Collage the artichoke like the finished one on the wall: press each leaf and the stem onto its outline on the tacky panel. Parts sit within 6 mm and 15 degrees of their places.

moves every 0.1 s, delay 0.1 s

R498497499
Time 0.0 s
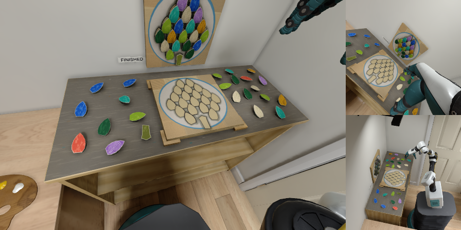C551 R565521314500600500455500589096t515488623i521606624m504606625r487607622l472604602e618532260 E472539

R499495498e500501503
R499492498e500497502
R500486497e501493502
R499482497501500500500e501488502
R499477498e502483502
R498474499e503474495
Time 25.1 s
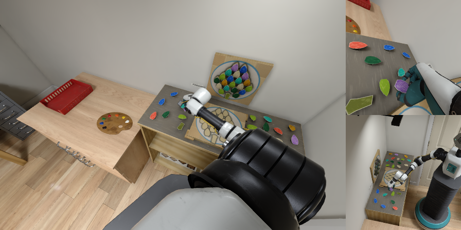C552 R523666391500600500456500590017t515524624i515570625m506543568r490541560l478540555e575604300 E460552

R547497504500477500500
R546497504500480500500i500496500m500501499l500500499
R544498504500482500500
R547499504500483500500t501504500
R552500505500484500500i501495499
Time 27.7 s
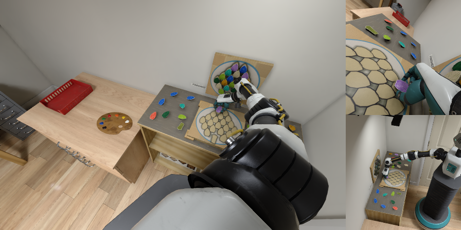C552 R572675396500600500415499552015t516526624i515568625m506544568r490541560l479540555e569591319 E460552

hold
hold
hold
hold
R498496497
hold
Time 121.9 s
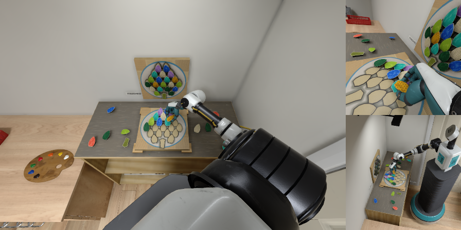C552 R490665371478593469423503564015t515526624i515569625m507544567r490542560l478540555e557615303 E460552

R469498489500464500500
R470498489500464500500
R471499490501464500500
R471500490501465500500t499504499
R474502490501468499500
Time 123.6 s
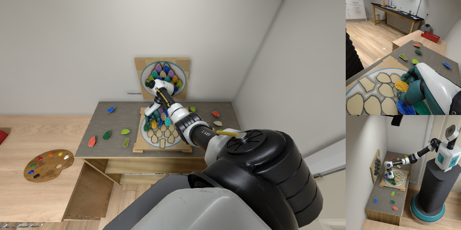C552 R469669363513593464404503473014t514527624i515569625m507544567r490542560l478540555e512609317 E460552

hold
R500499499
hold
hold
R500506498t501504499
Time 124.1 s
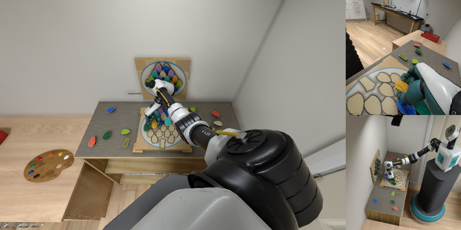C552 R469669363513593464404503473014t515526624i515569625m507543568r490542561l478540555e512608318 E460552

R501513497501501500500
R501516497
R501513498
R500507499
hold
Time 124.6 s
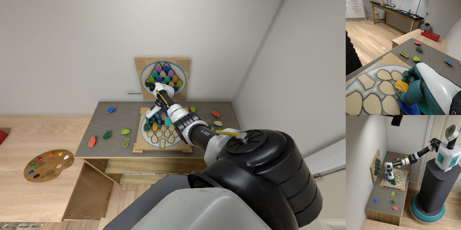C552 R469675363513593465404503474014t515527624i515569625m507543568r490542561l478540555e510607318 E460552

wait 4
R500498498
hold
hold
R500498498
hold
hold
Rt500502500i501498500
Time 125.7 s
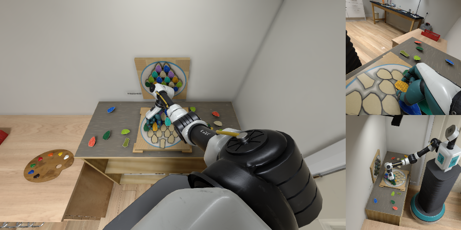C552 R469676363513593465404503474014t515527624i515569625m507543568r490542561l478540555e511608318 E460552

R500497498t500499500i500499500
R501494497t500498500i500502500
R501490497t500496500i500504500
R501487498t500493500i500507500m500500502r500500501l500500501
R502485498i500505500m500500504r500499503l500500502
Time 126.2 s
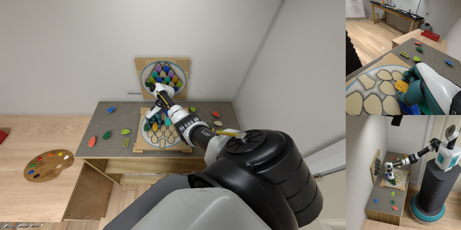C552 R469673362512593465404503474021t515523624i515573625m507543568r490542561l478540555e512609317 E460552

R508481498500499501500m500500505r500498503
R518478498501497501500r500499503l500500502
R536480499502493502500r500500502
R551484499503490502500m499500501r500500502l500500502
R559489499503489503500
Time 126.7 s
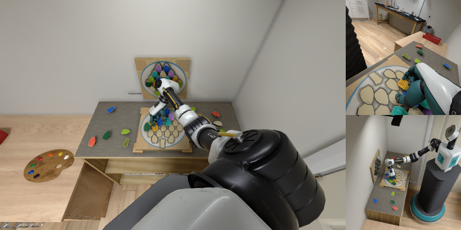C552 R482665363513594469406502466026t515519624i515576625m507543573r490540565l478540558e526612316 E460552

R558493498503489503500l501500501
R547496498502491502500
R530497498501493501500l501499501
R514498498
R504498499
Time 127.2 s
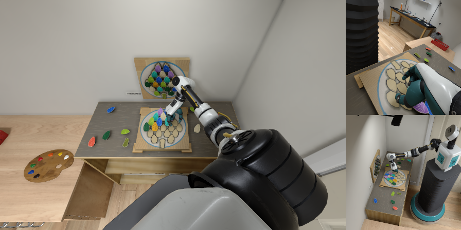C552 R501664363514596474411500454026t515518624i515576625m506543574r490540566l479539560e540611315 E460552

R500498499500500500500
R500498499
hold
hold
hold
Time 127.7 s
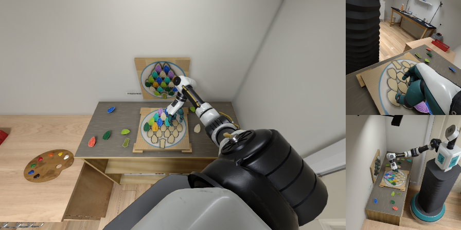C552 R501664363514595474411500454026t515518624i515576625m506543574r490540566l479539560e541611315 E460552

hold
R499499499
hold
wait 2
R500498499 B498498504
B492493516
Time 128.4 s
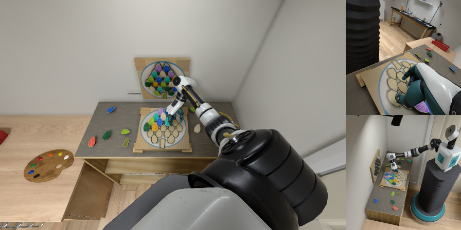C552 R501664363514595474411500454026t515518624i515576625m506543574r490540566l479539560e541611316 E460552

B485486533
B478480547
B474475557
B473474560
B474475558
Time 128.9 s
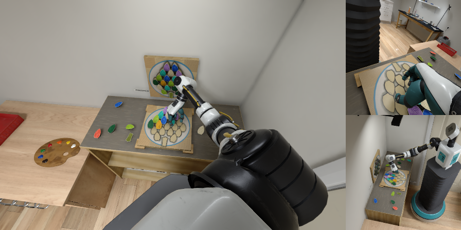C552 R502664363514596474411500454026t515518624i515576625m506543574r490540566l479539560e542611317 E460552

B478479548
B484485535
B493493517
hold
hold
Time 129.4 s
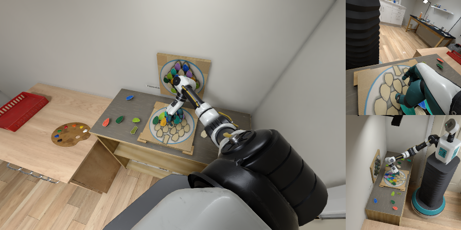C552 R500664363514596474411500454026t515518624i515576625m506543574r490540566l479539560e539611315 E460552

hold
hold
hold
hold
hold
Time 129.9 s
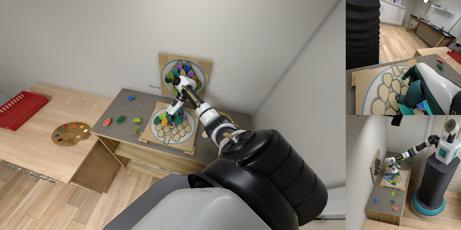C552 R501664363514595474411500454026t515518624i515576625m506543574r490540566l479539560e541611316 E460552

hold
R508498498
R519499497501498500500
R539499495502496501500
R553499493502493501500
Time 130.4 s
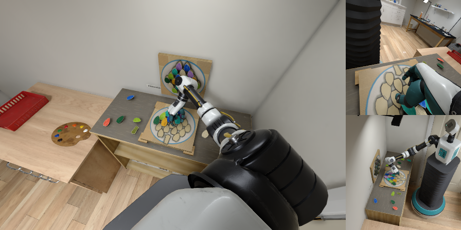C552 R506664362514596475412500452026t515518624i515576625m506543574r490540566l479539560e547610315 E460552

R565499492502491501500
R568499491502488502500
R568499491502485502500
R568499491502482501500
R568500491502479501500
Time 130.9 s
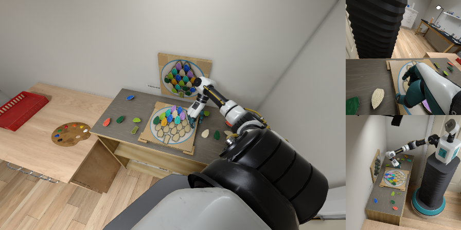C552 R537664359516597481423500436026t515518624i515576625m506543574r490540566l479539560e569599312 E460552

R567500491501477502500
R569503491501473502500
R567506492501472502500
R559513492501473502500
R548518493501476501500
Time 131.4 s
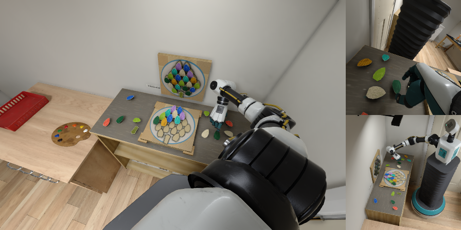C552 R570667356518598491455500411026t515518624i515576625m506543574r490540566l479539560e577593310 E460552

R530519495501484500500
R514515497501491500500
R503509498
R499503498500499499500
hold
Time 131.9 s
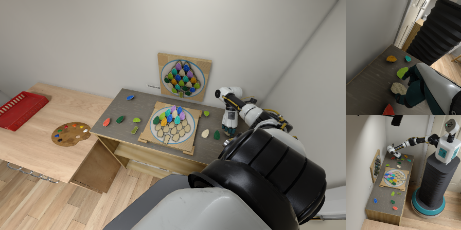C552 R581675355518598495474500403026t515518624i515576625m506543574r490540566l479539560e575597309 E460552

hold
hold
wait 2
R497497499
hold
hold
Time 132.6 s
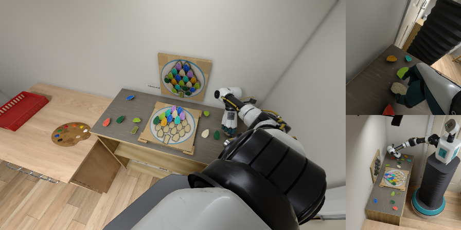C552 R581674355519598495474500404026t515518624i515576625m506543574r490540566l479539560e574598309 E460552

hold
R501500499t500498500i500502500
R502503499
R501509499
R500513499
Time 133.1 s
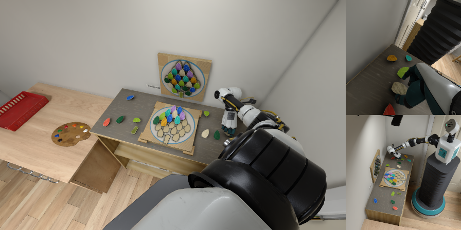C552 R582676355518598495474500404028t515517624i515578625m506543574r490540566l479539560e572599310 E460552

R499513499
R499511498500500500500
R499506498
hold
hold
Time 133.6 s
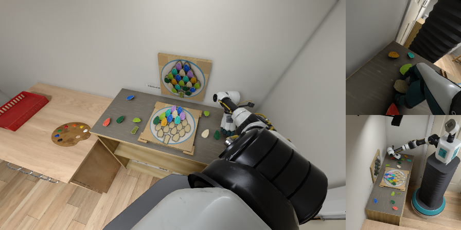C552 R582682355518598495473500404028t515517624i515578625m506543574r490540566l479539560e567602311 E460552

R499498499
hold
Rt500499501
Rt500505500i500495500
hold
Rt500505500i500495500
